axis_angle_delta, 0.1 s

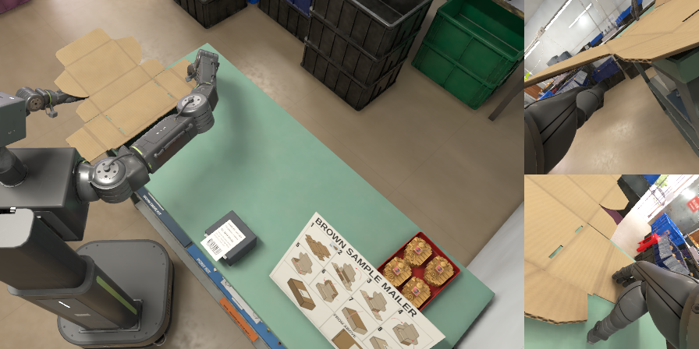R 641 -378 819, -7 -6 -100, 84 53 -9, 81, tips 13 -11 103, 17 90 104, 3 90 105, -10 90 102, -23 87 86. L 589 83 747, 11 -20 -97, -76 61 -21, 24, tips 47 -87 62, 22 -118 85, 4 -129 86, -15 -122 82, -34 -103 72. Base. Camera -458 -537 2084, 48 -5 -88, -4 -100 4

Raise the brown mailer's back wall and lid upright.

right position: -0.1 -0.1 -1.6; rotation: -0.39 0.92 0.00 3.0; thumb: 0.0 0.0 0.0; index: 0.1 -0.1 0.0; middle: -0.5 1.1 -0.1; ring: 0.0 0.0 0.0; little: 0.0 0.1 -0.1
left position: 0.6 -0.1 3.2; rotation: 0.34 0.89 -0.30 1.8; gripper: 2.4; thumb: 0.1 0.0 0.0; index: 0.0 -0.2 -0.3; middle: 0.0 0.0 0.0; ring: 0.0 0.0 0.0
base: 0.0 0.0 0.0
